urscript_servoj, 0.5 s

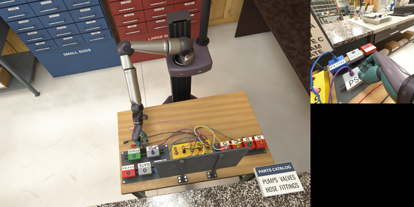R joints 86 76 48 97 -30 -9 13, 531 -326 126, 50 43 -75, 66 -75 1, 0, tips 16 38 122, 17 56 123, 6 43 72, -10 40 64, -21 39 58. Torso joints 855. Base. Camera 1012 -174 1408, -51 -4 -86, 12 99 -12
servoj([1.4945, 1.3187, 0.8311, 1.6918, -0.5227, -0.1575, 0.2320])
rq_move(255)
set_thumb([0.016, 0.038, 0.122])
set_index([0.017, 0.056, 0.123])
set_middle([0.006, 0.043, 0.072])
set_ring([-0.010, 0.040, 0.064])
set_little([-0.021, 0.039, 0.058])
set_torso([0.855])
set_base([0.000, 0.000, 0.0000])

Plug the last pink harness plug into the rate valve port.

servoj([1.4437, 1.0606, 0.6929, 1.7203, -0.7088, 0.0558, 0.0577])
rq_move(225)
set_thumb([0.015, 0.028, 0.124])
set_index([0.015, 0.066, 0.126])
set_middle([0.006, 0.043, 0.074])
set_ring([-0.010, 0.040, 0.066])
